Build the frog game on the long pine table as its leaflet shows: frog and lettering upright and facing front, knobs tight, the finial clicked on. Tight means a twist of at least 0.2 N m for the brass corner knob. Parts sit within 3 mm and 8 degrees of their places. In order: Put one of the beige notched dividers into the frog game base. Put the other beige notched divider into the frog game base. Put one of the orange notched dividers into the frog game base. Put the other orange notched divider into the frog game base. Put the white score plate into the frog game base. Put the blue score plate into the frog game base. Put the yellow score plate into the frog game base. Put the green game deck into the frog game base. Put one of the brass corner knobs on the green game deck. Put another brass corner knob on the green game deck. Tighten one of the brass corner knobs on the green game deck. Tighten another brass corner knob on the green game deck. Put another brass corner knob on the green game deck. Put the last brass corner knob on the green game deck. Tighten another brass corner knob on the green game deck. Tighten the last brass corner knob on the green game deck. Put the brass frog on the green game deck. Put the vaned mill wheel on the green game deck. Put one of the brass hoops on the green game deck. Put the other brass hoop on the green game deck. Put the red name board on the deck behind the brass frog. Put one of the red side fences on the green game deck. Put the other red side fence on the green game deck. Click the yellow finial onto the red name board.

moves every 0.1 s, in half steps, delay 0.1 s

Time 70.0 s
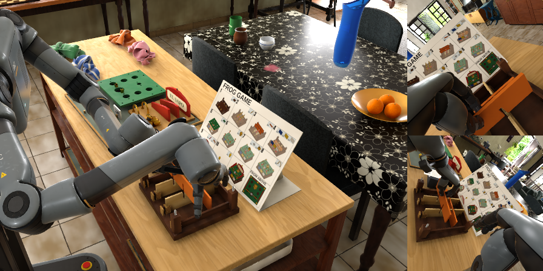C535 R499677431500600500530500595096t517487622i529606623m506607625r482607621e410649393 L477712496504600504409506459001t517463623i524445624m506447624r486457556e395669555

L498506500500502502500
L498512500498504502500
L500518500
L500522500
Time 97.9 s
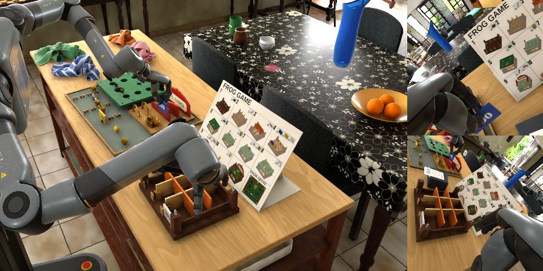C535 R499677431500600500530500595096t517487622i529606623m506607625r482607621e410649393 L460696572501600501415501447001t517462623i524444624m506445625r487458557e376621621

L517500393502502498500e573528457
L513500393502502498500
L507500393500502498500
L504500391500504498500e562526442
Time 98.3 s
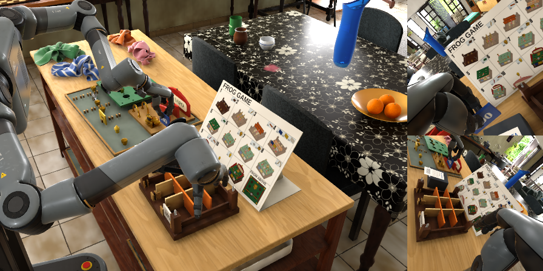C535 R499677431500600500530500595096t517487622i529606623m506607625r482607621e410649393 L463696548502600502414503449000t517462623i524444624m506445625r487458557e392628610

L497500392e560518438
L489500395
L477500395502502498500
L469504400
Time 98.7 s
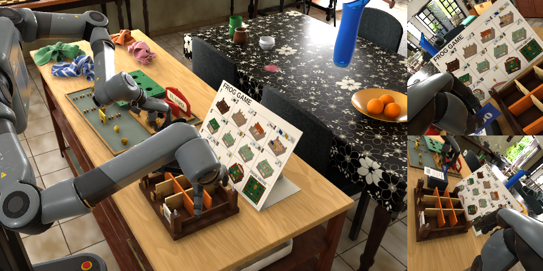C535 R499677431500600500530500595096t517487622i529606623m506607625r482607621e410649393 L460696525503600503413504450000t517461623i524444624m506445625r487458557e404633595

L466516408e532524436
L464532420500502500500e524526438
L472548438e514532445
L481562455e505536456
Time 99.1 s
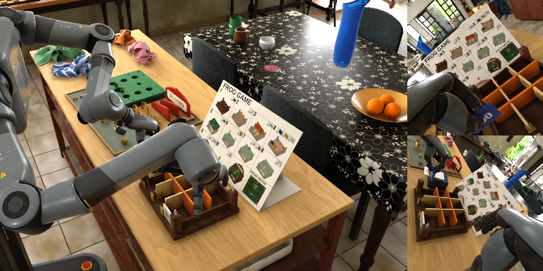C535 R499677431500600500530500595096t517487622i529606623m506607625r482607621e410649393 L453703507504600504413505451000t517461623i524444624m506445625r487458557e409639581

L488570473e498536466
L493568484e494530476
L496560494e495522484
L498546498
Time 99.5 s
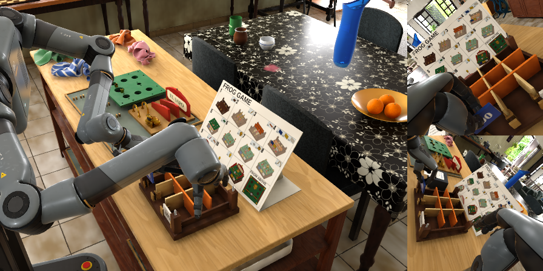C535 R499677431500600500530500595096t517487622i529606623m506607625r482607621e410649393 L451717503504600504413505451000t517461623i524444624m506445625r487458557e408646575

L498526500
L498508500500502498500
hold
hold
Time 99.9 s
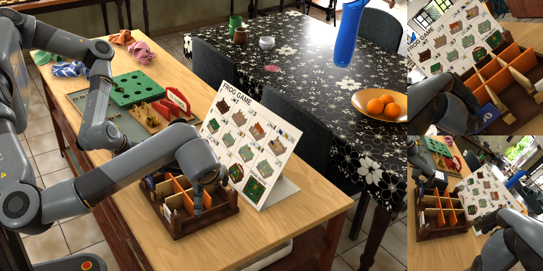C535 R499677431500600500530500595096t517487622i529606623m506607625r482607621e410649393 L451721503504600504412506452000t517461623i524444624m506445625r487458557e408647574

L502504502496506504500
L504510502496512506500
L502510502
L500510502498502500500
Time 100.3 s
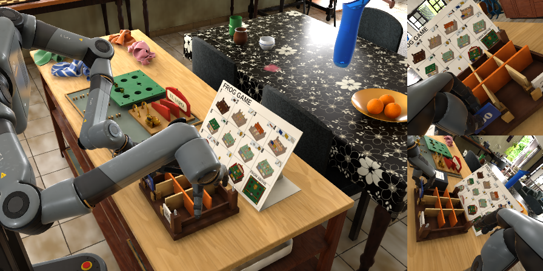C535 R499677431500600500530500595096t517487622i529606623m506607625r482607621e410649393 L451723503502600502410502457000t517461623i524444624m506445625r487458557e408647576

L500510500
L500508500500500500500
hold
hold
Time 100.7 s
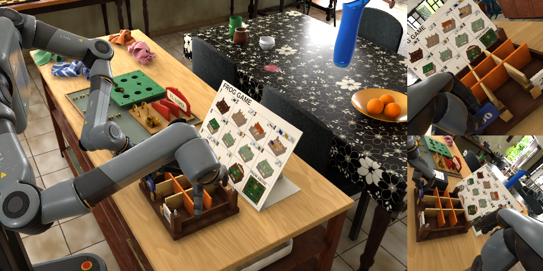C535 R499677431500600500530500595096t517487622i529606623m506607625r482607621e410649393 L451724503502600501410502457000t517461623i524444624m506445625r487458557e407648575

hold
L500512500
L500526500
L500530500
L500526500500500502500
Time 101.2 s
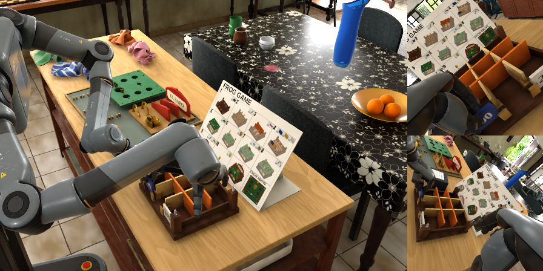C535 R499677431500600500530500595096t517487622i529606623m506607625r482607621e410649393 L452728503502600501410502457000t517461623i524444624m506445625r487458557e406650574

L500516500
hold
hold
Lt502486495i499508497m500507496r500499500
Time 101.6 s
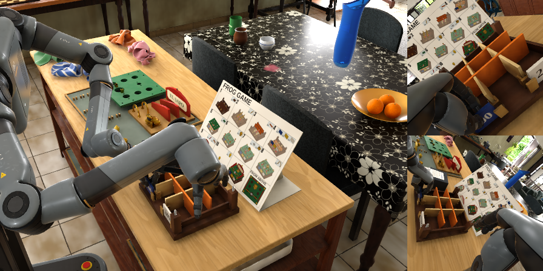C535 R499677431500600500530500595096t517487622i529606623m506607625r482607621e410649393 L452730503501600502410501457000t516461623i524444624m506445625r487458557e406651574

L500500500t501495499i500503499m500502499
L500498500t500501500i500499500m500499500r500501500
L500496500t500501500i500499500m500499500r500501500e504492502
L500484502t500502500i500498500m500498500e506488504
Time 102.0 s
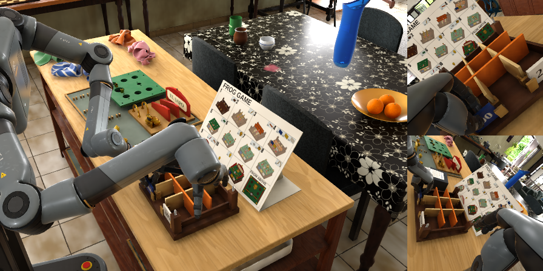C535 R499677431500600500530500595096t517487622i529606623m506607625r482607621e410649393 L452730503501600501410501457004t516464624i524443625m506443625r487458557e407650574

L500468502t500502500i500498500m500498500e505484510
L500448500t500505500i501494500m500493500r500500502e507478514
L494434506t500505500m500494500r500501505e506474522
L478440536500498500500r500500506e495472548
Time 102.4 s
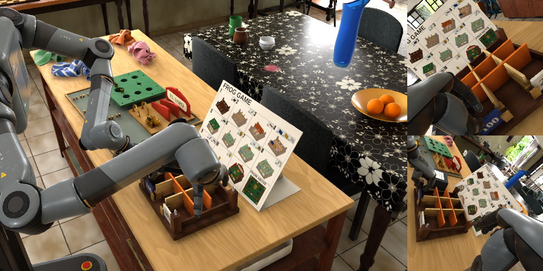C535 R499677431500600500530500595096t517487622i529606623m506607625r482607621e410649393 L451720503501600501410501457013t516468624i525438624m506438625r487459559e408646577

L465456567i500499500r500501506e481472571
L454476587500496498500r500501505e468476582
L447492596e456480583
L446500594502496500500r500500502e450480582
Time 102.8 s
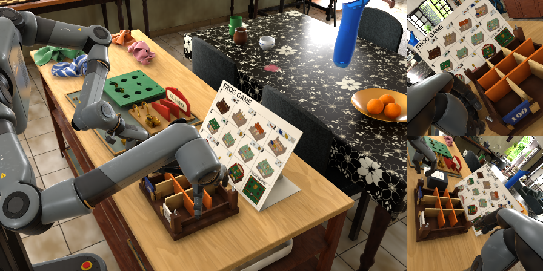C535 R499677431500600500530500595096t517487622i529606623m506607625r482607621e410649393 L442713521502600501411502455016t516469623i525437624m506436625r487460565e401640595

L446502592e443476576
L446504594502496500500e435472577
L446502594r500500501e429468571
L446500594502496500500e424464565
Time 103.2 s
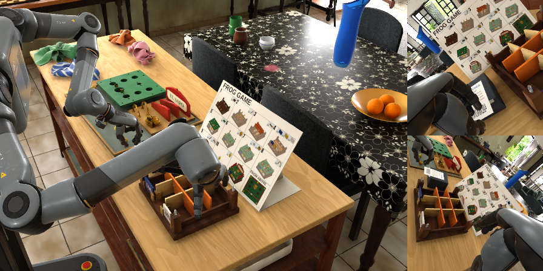C535 R499677431500600500530500595096t517487622i529606623m506607625r482607621e410649393 L430713542503600502412503453016t516469623i525437624m506436625r487460566e387634612

L446502594e416460560
L448502594500496500500e409456552
L448500592500496500500e405450545
L446500592502496500500e396450537
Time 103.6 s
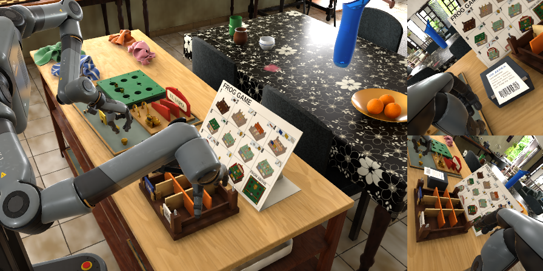C535 R499677431500600500530500595096t517487622i529606623m506607625r482607621e410649393 L419713563503600502414504450016t516469623i525437624m506436625r487460567e367624624

L448502594e396448525
L448502594502496498500e399442515
L446500594
L446500594500496500500
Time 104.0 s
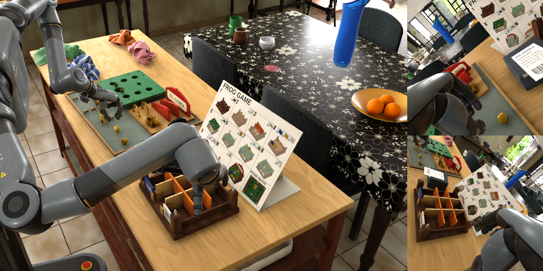C535 R499677431500600500530500595096t517487622i529606623m506607625r482607621e410649393 L408713583504600503415505448016t516469623i525437624m506436625r487460567e344612628

L446500594500496500500
L448500594
L450502592500496498500
L452510588
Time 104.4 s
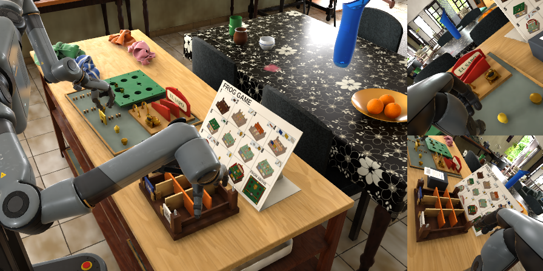C535 R499677431500600500530500595096t517487622i529606623m506607625r482607621e410649393 L396714604505600503416506446016t516469623i525437624m506436625r487460567e325600623

L456522581502496500500
L466540562
L477556542500498500500
L490558523
